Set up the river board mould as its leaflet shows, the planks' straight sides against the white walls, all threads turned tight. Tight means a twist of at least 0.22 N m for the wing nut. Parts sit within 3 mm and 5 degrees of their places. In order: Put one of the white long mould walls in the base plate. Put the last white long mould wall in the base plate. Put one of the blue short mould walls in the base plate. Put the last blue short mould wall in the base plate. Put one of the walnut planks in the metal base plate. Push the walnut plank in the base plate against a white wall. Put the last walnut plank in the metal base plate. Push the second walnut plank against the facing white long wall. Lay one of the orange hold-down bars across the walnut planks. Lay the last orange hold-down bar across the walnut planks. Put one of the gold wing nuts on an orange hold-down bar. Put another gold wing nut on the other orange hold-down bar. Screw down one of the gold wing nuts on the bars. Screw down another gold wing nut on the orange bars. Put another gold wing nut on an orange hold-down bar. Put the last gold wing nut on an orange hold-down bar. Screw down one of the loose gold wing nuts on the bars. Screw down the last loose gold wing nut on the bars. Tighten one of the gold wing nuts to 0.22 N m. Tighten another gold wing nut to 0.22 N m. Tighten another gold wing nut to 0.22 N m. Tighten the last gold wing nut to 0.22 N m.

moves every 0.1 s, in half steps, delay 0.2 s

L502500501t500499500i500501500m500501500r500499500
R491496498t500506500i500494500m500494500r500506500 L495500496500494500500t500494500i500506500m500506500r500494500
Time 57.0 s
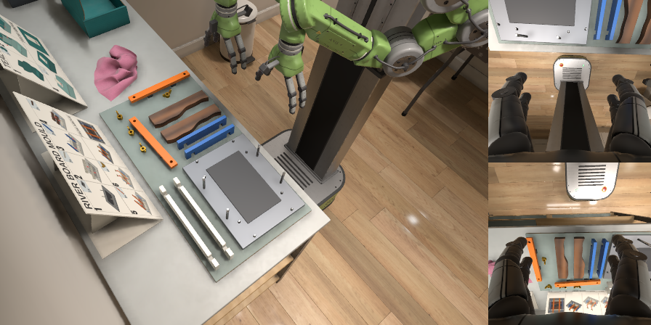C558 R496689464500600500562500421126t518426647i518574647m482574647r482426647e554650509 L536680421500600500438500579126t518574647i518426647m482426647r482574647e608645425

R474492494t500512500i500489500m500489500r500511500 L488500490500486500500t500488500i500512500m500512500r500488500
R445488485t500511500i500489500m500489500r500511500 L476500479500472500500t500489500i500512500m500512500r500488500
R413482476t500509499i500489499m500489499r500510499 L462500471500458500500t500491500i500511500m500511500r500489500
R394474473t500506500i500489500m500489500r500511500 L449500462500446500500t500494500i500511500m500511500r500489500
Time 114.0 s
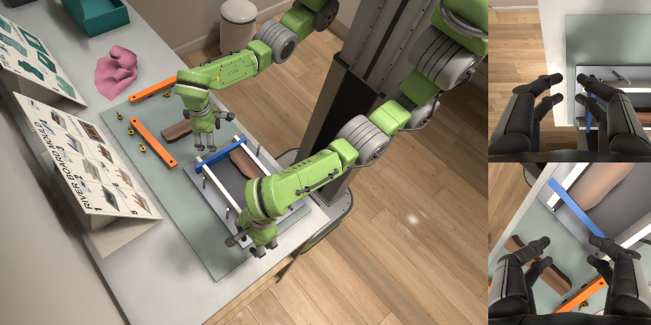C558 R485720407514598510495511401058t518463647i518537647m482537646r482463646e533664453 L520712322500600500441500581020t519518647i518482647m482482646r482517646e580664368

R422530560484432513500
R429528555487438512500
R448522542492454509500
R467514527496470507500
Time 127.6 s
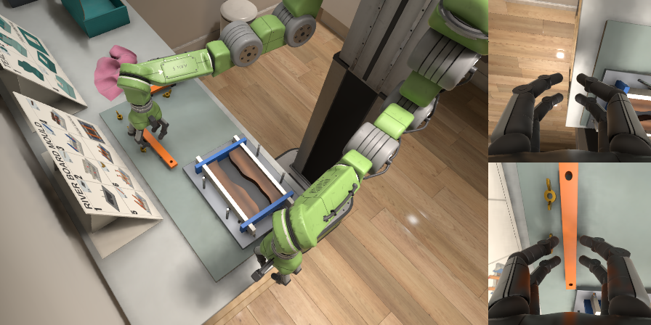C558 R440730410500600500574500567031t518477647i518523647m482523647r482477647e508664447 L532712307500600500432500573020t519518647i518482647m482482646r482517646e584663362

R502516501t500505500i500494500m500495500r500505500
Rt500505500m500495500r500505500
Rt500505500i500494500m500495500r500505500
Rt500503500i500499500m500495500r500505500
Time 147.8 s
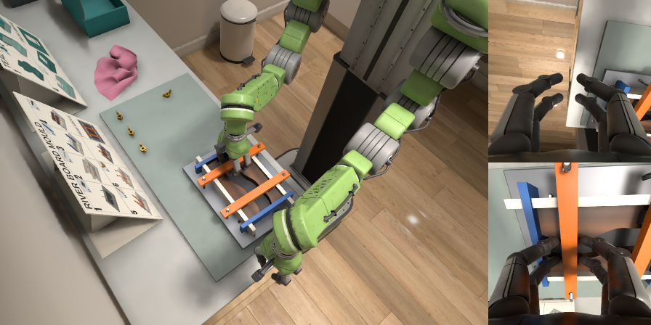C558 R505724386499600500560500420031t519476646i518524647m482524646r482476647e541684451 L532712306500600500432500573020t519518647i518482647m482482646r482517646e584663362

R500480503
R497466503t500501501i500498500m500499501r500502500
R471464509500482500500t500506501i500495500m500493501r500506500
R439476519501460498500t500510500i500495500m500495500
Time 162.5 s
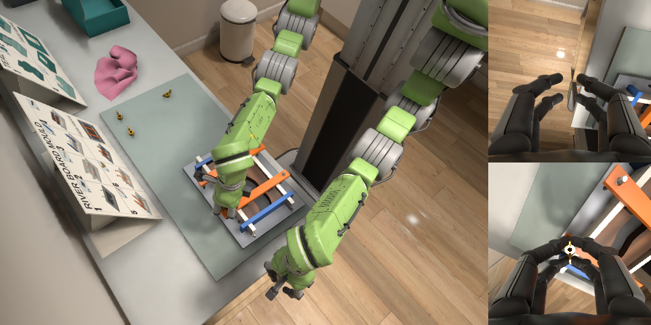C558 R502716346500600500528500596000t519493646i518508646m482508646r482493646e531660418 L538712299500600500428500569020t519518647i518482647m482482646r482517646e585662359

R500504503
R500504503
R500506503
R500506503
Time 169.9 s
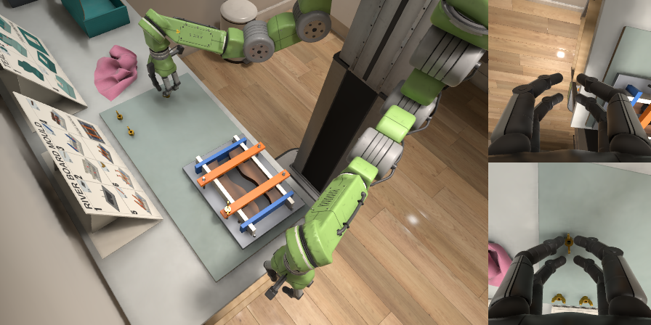C558 R446729463500600500574500432012t519486646i518514647m482514647r482486646e522679469 L538712299500600500428500569020t519518647i518482647m482482646r482517646e585662358

R503510503
R502522504
R502530504
R502526501t500502500i500497500m500496500r500502500
R503518503t500504500i500495500m500494500r500504500
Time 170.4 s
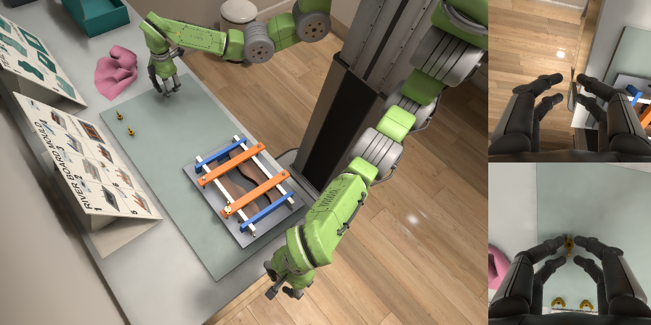C558 R446732464500600500574500433012t519486646i518514647m482514647r482486646e522679469 L538712299500600500428500569020t519518647i518482647m482482646r482517646e585662358

Rt500504500i500495500r500504500
R503500500t500504500i500495500m500494500r500505500
Rt500504500i500495500m500495499r500505500
Rt500504500i500495500m500498499r500502500
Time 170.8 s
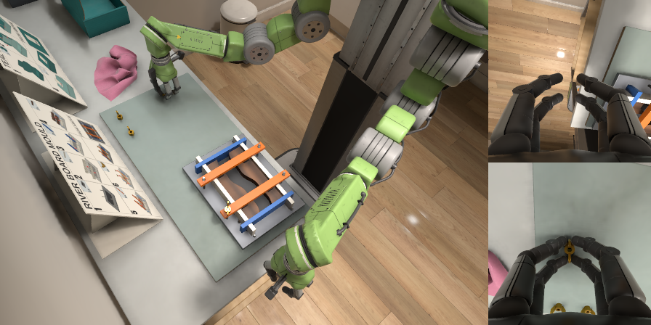C558 R446735464500600500574500433004t519490646i518510647m482509647r482489646e523681469 L538712299500600500428500569020t519518647i518482647m482482646r482517646e585662358

Rt500502499i500496498m500495498r500504498
Rt500506496i500489494m500488494r500511494
Rt500511494i500483490m500481490r500517491
Rt500512494i500483491m500481490r500518491
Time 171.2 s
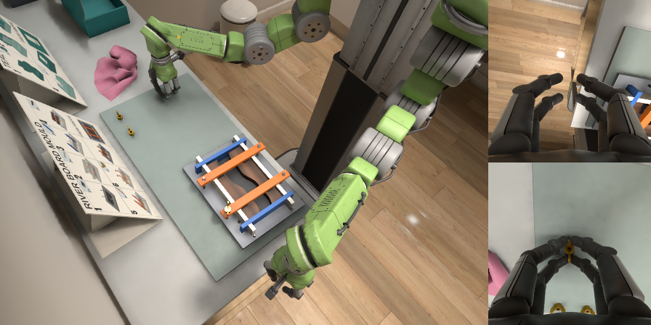C558 R446735464500600500574500432001t519491647i518508647m482508647r482491647e523681469 L538712299500600500428500569020t519518647i518482647m482482646r482517646e585662358

Rr500517492
hold
hold
Rm500482491
R502500501
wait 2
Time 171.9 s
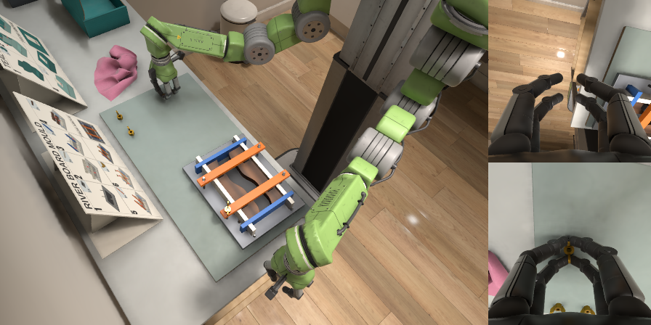C558 R446735464500600500574500433000t519492646i518506646m482506646r482492646e523681469 L538712299500600500428500569020t519518647i518482647m482482646r482517646e585662358

hold
R505486494500494500500 L498498509500490503500t500495500i500505500m500505500r500496500
R513474482500484500500 L492498519502480504500
R527472460500468500500 L483498533503464508500t500495500i500505500r500496500
R539476439500452500500 L475496545505448510500t500495500i500505500m500505500r500496500
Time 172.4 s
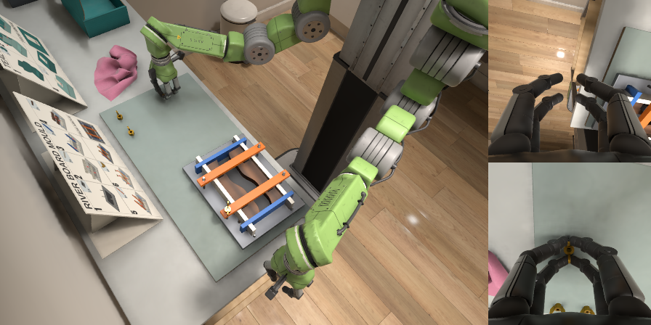C558 R446735463500600500575500434000t519492646i518506646m482506646r482492646e523681469 L537712299500600500426500567018t519517647i518482647m482483646r482517646e585663359

R549476424500440500500 L470496553507438511500i500504500m500504500r500496500
R554476418500432500500 L466496558510434513500t500497499i500504499m500504499r500497499
R560476417498430499500 L466498558511432515500t500493497i500511496m500511496r500490496
R564476418498430499500 L463496558512432513500t500499500i500502500m500501500r500499500
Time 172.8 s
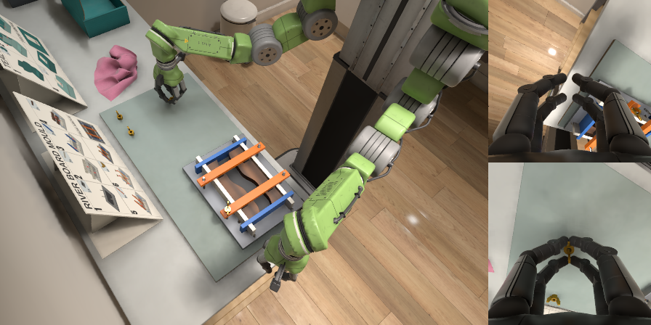C558 R452730454500600500589500455000t519492646i518506646m482506646r482492646e528679466 L533711306494600502410494544007t519511647i518488647m482488647r482513646e586667363

R569476422498430499500 L465496560517432511500t500502501i500499501
R571476426498430499500 L464496561517432511500r500502502
R577476431498432499500 L465496560519432511500
R583476434498432499500 L465496560521432510500
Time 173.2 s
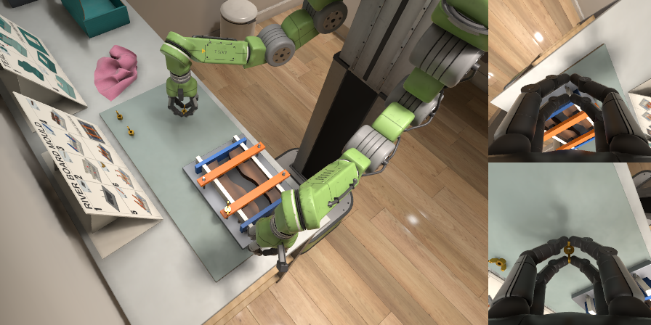C558 R466725435499600501600501510000t519492646i518506646m482506646r482492646e536677464 L524711320482598504402483490000t519508646i518492646m482492646r482509646e588673369

R590476438498430499500 L465496560522432511500
R593476443498430499500 L465496560525432511500
R598476447500430497500 L466496558525434511500
R603476451500430497500 L466496558526436509500
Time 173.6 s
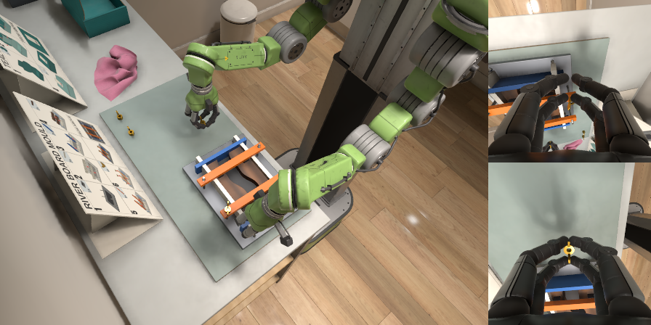C558 R481720422499600500586501551000t519492646i518506646m482506646r482492646e544674465 L517710331474596506417481448002t519510647i518491647m482491646r482510647e589679374

R606476453500432497500e521492515 L466496555528440508500e504514511
R607478457498432499500e517496514 L468496549526446509500e504516517
R605482461498436499500 L479496537520460507500e504516511
R595490466500442497500 L488498526515474505500
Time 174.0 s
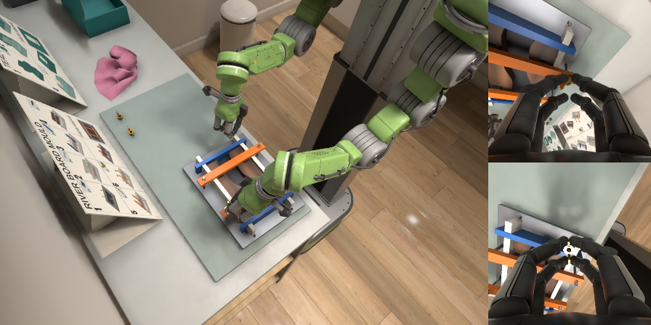C558 R504715410499600501545500590000t519492646i518506646m482506646r482492646e550671469 L508709344463592509456491410003t519510647i518491647m482491646r482510647e590684378

R569500475500458497500 L494498513507486501500
R544508485500474497500
R521506494
R508502499498496499500
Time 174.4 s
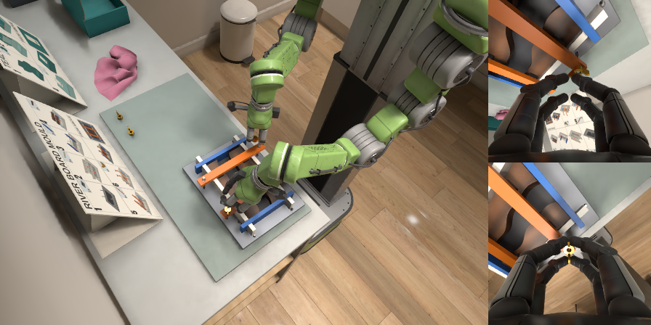C558 R523713403499600501505500600000t519492646i518506646m482506646r482492646e552670471 L504709350458590510477500403003t519510647i518491647m482491646r482510647e590686380

R502500501498500499500
hold
R502500501
hold
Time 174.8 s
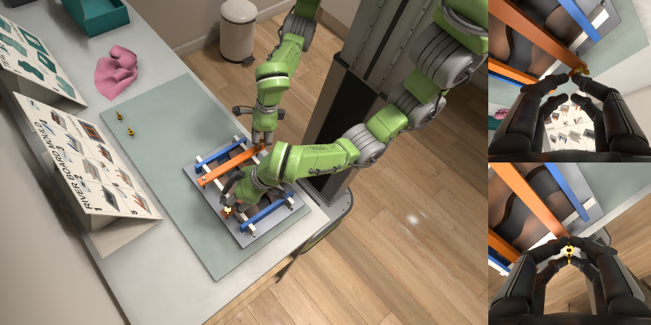C558 R526714402500600500500500600000t519492646i518506646m482506646r482492646e552671472 L504709350458590510477500403003t519510647i518491647m482491646r482510647e590686380

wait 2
R503500500
R505502497
R505504497
R501508498
R500508500500506500500
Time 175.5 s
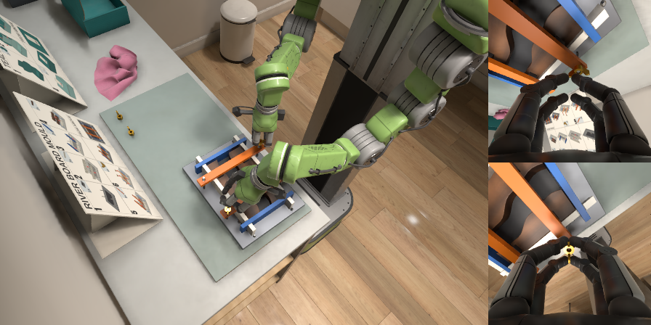C558 R526714402500600500500500600000t519492646i518506646m482506646r482492646e552671471 L504709350458590510477500403003t519510647i518491647m482491646r482510647e590686380

R502508501500522500500
R502508501500534500500
R503508500500538500500
R503508500500532500500
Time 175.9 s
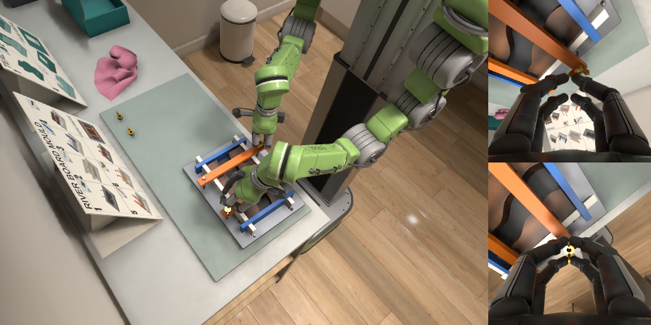C558 R526716401500600500507500600000t519492646i518507646m482506646r482492646e552672471 L504709350458590510477500403003t519510647i518491647m482491646r482510647e590686380

R503508503
R502506501
R504504501500500500500
hold
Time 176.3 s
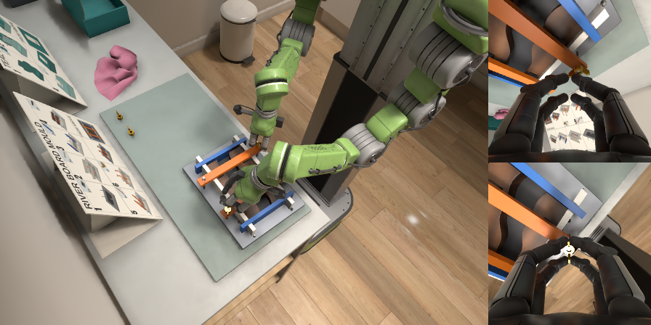C558 R526718401500600500528500596000t519492646i518506646m482506646r482492646e552675471 L504709350458590510477500403003t519510647i518491647m482491646r482510647e590686380

hold
R503504500500548500500 L504508495502500501500
R503504500500596500500t500518491i500476487m500474486r500525486 L506518492
R503504500500618500500t500522487i500470481m500468480r500531480e497516495 L507526495e504504501
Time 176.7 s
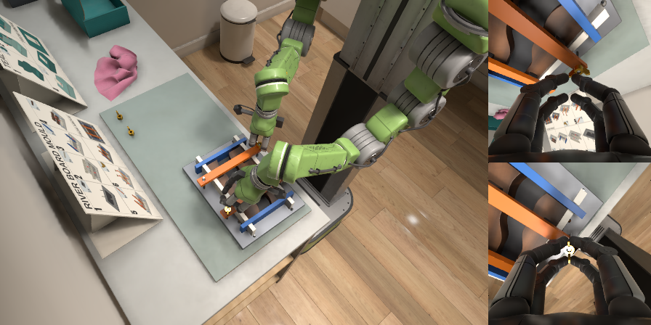C558 R526718401500600500528500596000t519492646i518506646m482506646r482492646e552675471 L504709350458590510477500403003t519510647i518491647m482491646r482510647e590686380

R501504498501620498500t500523487m500467479r500532480 L503528497
R501504498501620498500i500469480e498502496 L502518486499498502500
R501502498500612500500t500517490i500476486m500474485r500525486e500494500 L498506472
R503502500502572501500t500506497i500491496m500491496r500509496 L490500460e481494479
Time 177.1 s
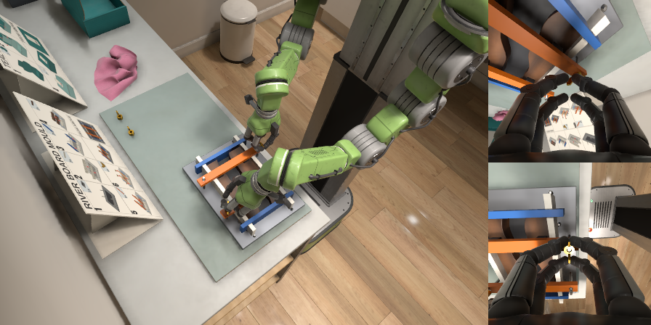C558 R526718401500600500586500550000t519493645i518506646m482506646r482492645e551678470 L505714349458590510477501403003t519510647i518491647m482491646r482510647e591687380

Rt500499500i500501500m500501500r500499500 L478500455e469494471
R500502500500506500500t500499500r500499500 L462498468e462490473
R500500500t500499500i500502500m500501500r500498500 L451496490e462486483
Rt500498500i500502500m500501500r500498500 L458498522e474492499
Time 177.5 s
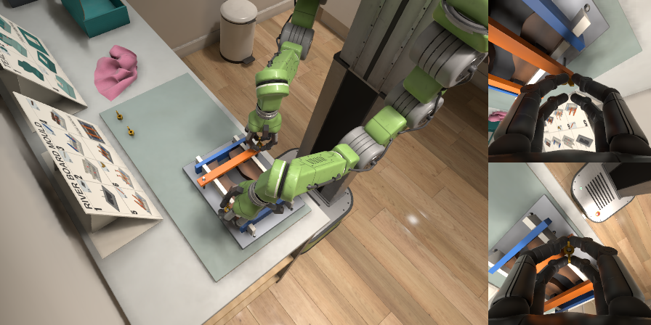C558 R526718401500600500600500499000t519491646i518507646m482507646r482491646e551677470 L502715342457590510478500402003t519510647i518491647m482491646r482510647e588686376

R502496501 L469498545e490500515
R502484504m500501500 L491500560e508508525
R502470504t500501501r500501501 L509502563i500495502e521516528
R507462501490498499500t500502500i500496499m500495498r500503499 L529504556i500493502
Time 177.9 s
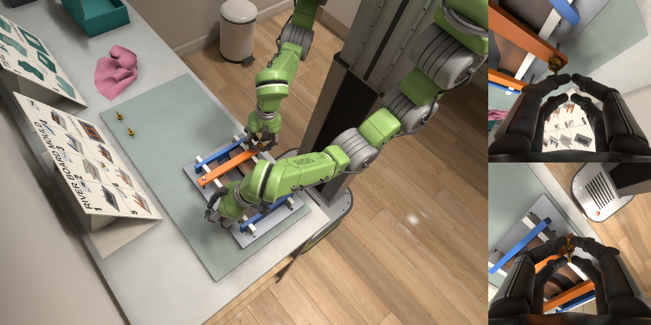C558 R526718400500600500600500499004t519489646i518509646m482509647r482489646e551678470 L494715342457590510478500402000t519510647i518494645m482491646r482510647e583684375

R514464499479500500500t500507497i500488495m500487494r500511495e512502529 L546502539i500494502
R524478494460500500500t500501500i500499500m500498500r500502500 L552498510i500498500
R532494493448500500500t500504499i500496498m500495498r500506498 L551500483t500497499i500501500
R532504493449500501500t500499502i500504502m500504502r500498502e534550584 L534502460t501496499e514500499
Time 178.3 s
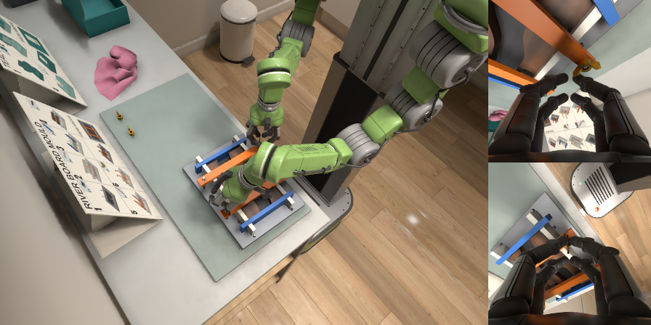C558 R527711400500600492600500499000t519491645i518506645m482506645r482492645e552676473 L498715354457590509478499402007t518512648i518489647m482491646r482510647e589688381

R525510492459500502500m500504501 L513502445
R514520493476500500500 L491502440
R502526494i500502501 L476500445t500503501
R497520485 L459500465t500504501
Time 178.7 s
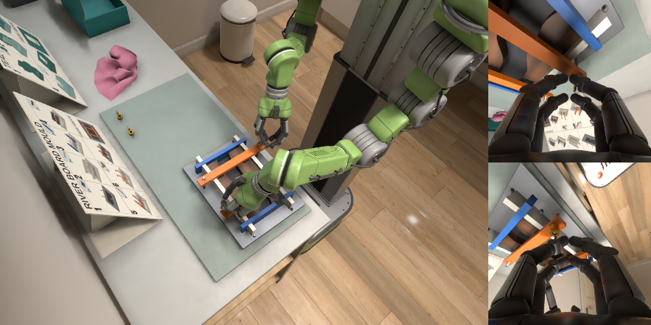C558 R533711398499592460600500499000t519491647i518508646m482508646r482491646e558685488 L505715348457590510478500402000t518506645i518490647m482491646r482510647e592688380

R492508475 L450500491
R474500475 L456498520t500501500
R455500482 L469498545i500501500
R443500496 L491500560
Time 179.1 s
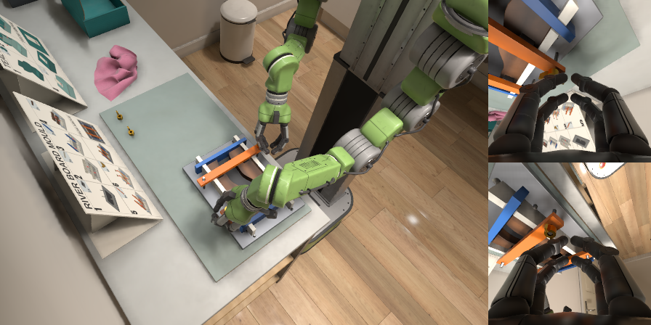C558 R533715395499590456600500499002t519491647i518509647m482510647r482491647e558687489 L499715340457590510478501402004t519509646i518489647m482491646r482510647e584685374

R443500509t499496501 L508502565i500496501
R454500529t500495501 L529504556i500493502
R472498545t500498500 L543502539i500494502
R501500551 L551498512i500498501
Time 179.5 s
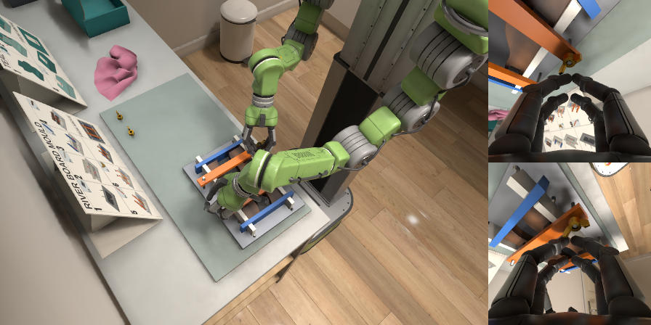C558 R522715393500590457600500499002t519492647i518510647m482510647r482491647e558688482 L494715349457590510478500402000t519510647i518494645m482491646r482510647e584686378

R528500547t500501500i500495498 L551500486t500497499
R548504533i500494498 L535502465i500501500
R559504514 L514502449t501499500
R560502491 L491502440
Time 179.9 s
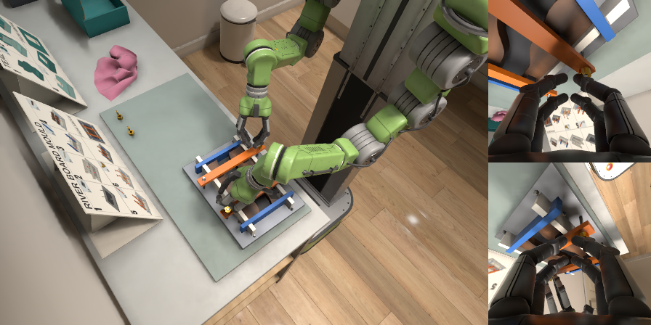C558 R519714400499590456600500499005t519490647i518511647m482510647r482490647e563686487 L501715353457590509478499402007t518512647i518489647m482491646r482510647e592688382

R550500472i500504502 L477502441
R528500455 L460500463t500504502
R504500449 L451500490
R477500456i500501500 L455498519i500502499
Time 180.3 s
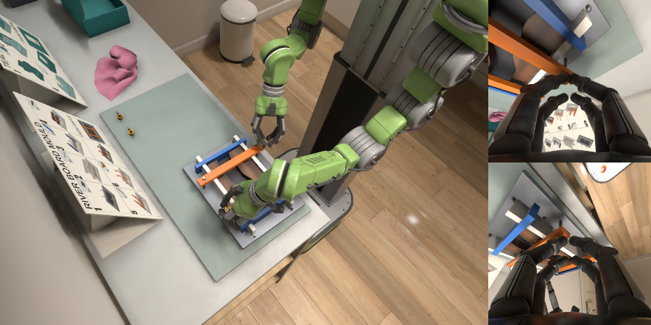C558 R532715401499590456600501499002t519489647i518508646m482510647r482490647e562686493 L502715342457590510478500402001t519507646i518490647m482491646r482510647e588686376

R455498472 L469498542
R443500493 L489500559
R440500509t499496501 L508502565t500500499
R453500528t500495501 L529502559i500493503
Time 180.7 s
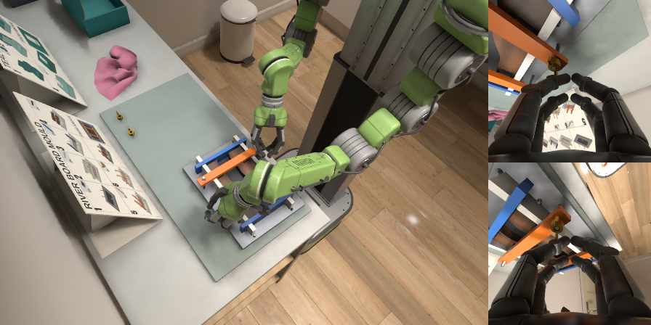C558 R528715392499590457600500499000t519494645i518510647m482510647r482490647e558688484 L494715343457590510478500402000t519510647i518495645m482491646r482510647e583685375

R472498545t500498500 L544502540i500494503
R501500551t501500500 L552498513i500498501
R527500549t500501500i500496499 L553500487t500497500
R547502535i500494498 L534502463t500495499i500501499
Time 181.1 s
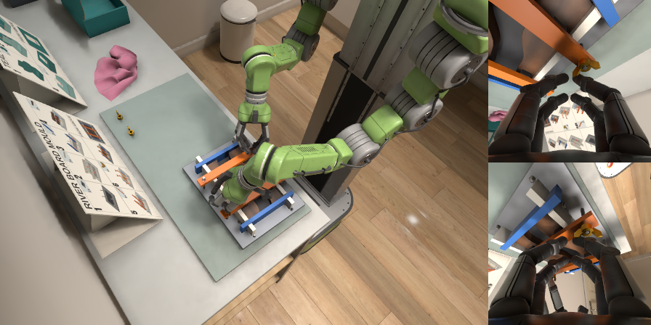C558 R518715396500590456600499499008t518489646i518513648m482510647r482490647e560688482 L498716353457590509478499402006t519512647i518490647m482491646r482510647e589688381

R559504514 L513502448
R560504491 L491500440
R552502473i500503501 L477502444t501503501
R529500457i500503501 L460500463t500504502
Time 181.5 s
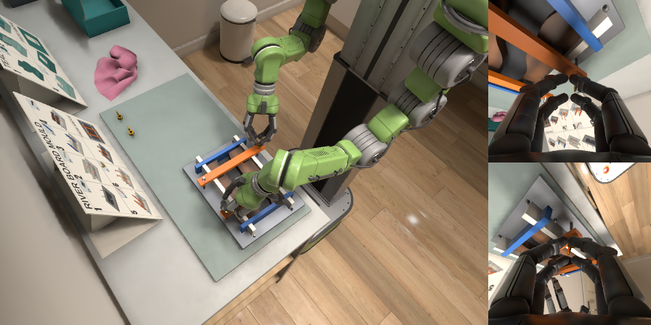C558 R525715403499590456600500499000t518490646i518506645m482510647r482490647e564686492 L505715349457590510478500402000t518506646i518490647m482491646r482510647e592688380

R506500447 L452500488t500503501
R477498456 L456498518i500502500
R454498474 L469500542
R443500493 L489500559
